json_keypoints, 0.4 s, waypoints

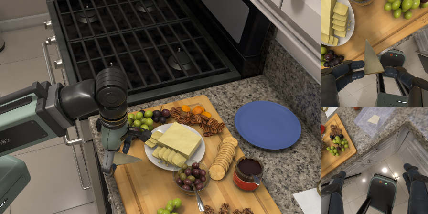R 510 -8 1100, 28 34 -90, 28 -92 -26, 126, tips 0 -75 146, 12 74 147, -12 74 147. L 381 372 1032, -3 1 -100, 16 -99 -1, 39, tips 0 29 130, 12 -27 130, -12 -27 131. Camera 717 -99 1788, -30 64 -71, 90 43 1
{"right": {"points": [476.4, -48.3, 1207.6, 489.1, 59.5, 1118.4, 530.1, -75.6, 1080.7], "thumb": [0.0, -74.9, 145.6], "index": [11.5, 73.6, 146.7], "middle": [-11.5, 73.6, 146.7]}, "left": {"points": [385.2, 371.2, 1152.4, 385.8, 342.8, 1032.1, 376.4, 400.9, 1032.8], "thumb": [0.0, 28.8, 129.5], "index": [11.5, -27.2, 130.2], "middle": [-11.5, -27.2, 130.7]}}

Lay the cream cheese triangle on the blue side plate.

{"right": {"points": [476.2, -47.9, 1208.1, 488.9, 59.8, 1118.9, 529.9, -75.3, 1081.2]}, "left": {"points": [454.3, 480.5, 1167.5, 474.2, 477.8, 1047.1, 459.4, 519.7, 1052.0], "thumb": [0.0, 24.4, 127.8], "index": [11.5, -24.6, 129.4], "middle": [-11.5, -23.5, 129.7]}}
